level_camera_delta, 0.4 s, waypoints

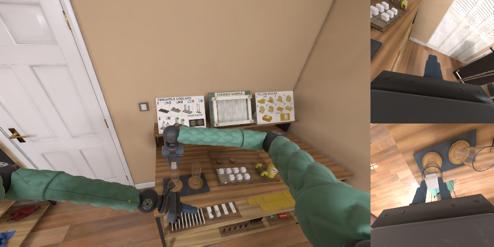R -66 569 495, 0 100 0, 100 0 7, 28. L 42 611 269, 94 34 -2, 9 -31 -95, 0. Base. Camera 802, 0 52 86, 100 0 0

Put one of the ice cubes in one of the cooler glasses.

R501519500500500500490 L500500500500500500501 B500500500
